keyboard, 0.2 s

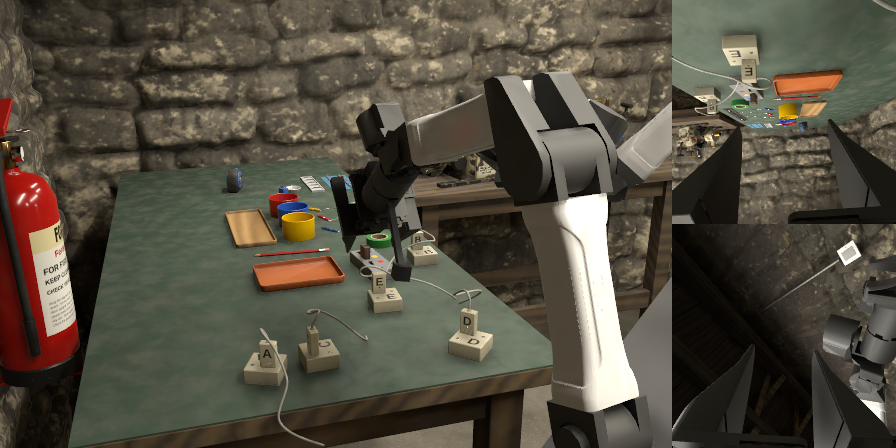R 214 201 1082, -89 -43 -16, -18 65 -74, 50. L 47 362 1004, -22 63 75, -96 0 -28, 75. Camera 1357, -1 31 95, 100 3 0

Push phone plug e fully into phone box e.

R> z24 L> a26 r15 s31 i1 q4 j1
